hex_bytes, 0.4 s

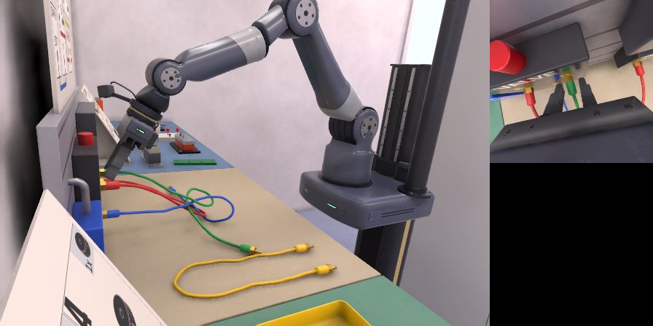R -262 210 621, -46 87 -21, -42 0 91, 30. Base. Camera 1209, 2 27 96, 100 -7 0

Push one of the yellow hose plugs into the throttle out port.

70874759E96F7FF57EB5C800800800
